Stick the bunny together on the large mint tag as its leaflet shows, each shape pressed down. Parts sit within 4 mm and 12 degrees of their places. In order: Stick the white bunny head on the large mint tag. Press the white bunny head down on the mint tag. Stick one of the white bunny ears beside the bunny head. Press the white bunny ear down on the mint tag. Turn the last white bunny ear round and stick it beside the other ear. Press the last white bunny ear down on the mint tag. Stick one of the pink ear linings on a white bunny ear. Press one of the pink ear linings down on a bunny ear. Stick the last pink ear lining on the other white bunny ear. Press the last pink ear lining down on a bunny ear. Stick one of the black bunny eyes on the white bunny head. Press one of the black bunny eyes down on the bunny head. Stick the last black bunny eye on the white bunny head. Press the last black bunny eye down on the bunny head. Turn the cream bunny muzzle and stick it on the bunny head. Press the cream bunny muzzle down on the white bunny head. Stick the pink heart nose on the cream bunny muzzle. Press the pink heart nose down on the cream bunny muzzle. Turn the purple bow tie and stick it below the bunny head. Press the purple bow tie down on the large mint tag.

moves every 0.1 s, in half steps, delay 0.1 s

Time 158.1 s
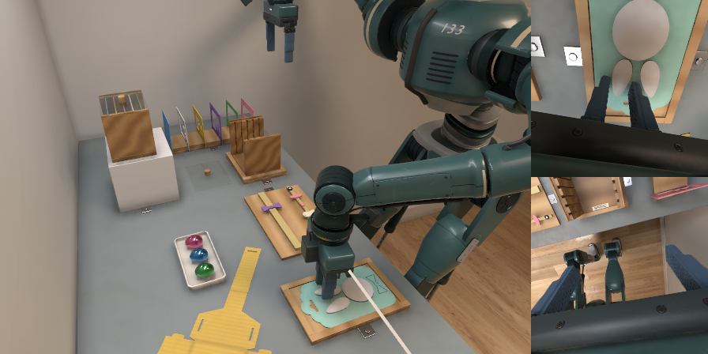C532 R510567518500600500461500592110e542506586 L530637380500600500521500402025e601560370

hold
hold
hold
hold
L501500502
L507502503
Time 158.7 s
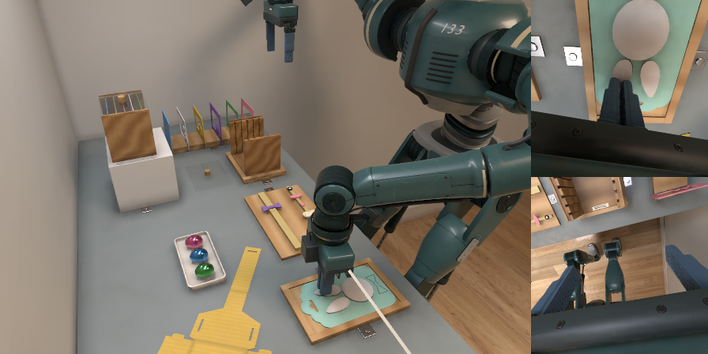C532 R510567518500600500461500592110e542506586 L530637380500600500521500402004e601560370

L514504503
L513510501
L504512500
hold
hold
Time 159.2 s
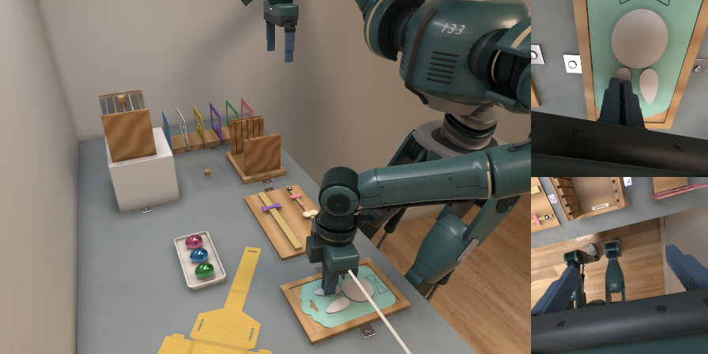C532 R510566518500600500461500592110e542506586 L532638380500600500521500402004e603561370

L500496500
L500484500
L500482500
hold
hold
hold
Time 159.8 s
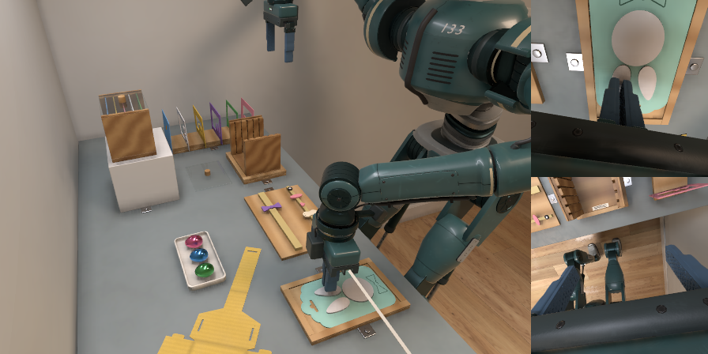C532 R510567518500600500461500592110e542506586 L532636381500600500521500402004e603560369

L498486501500506500518
L500472504500518500500
L501470513500540500500
L503480524500560500500
L502488529500572500500
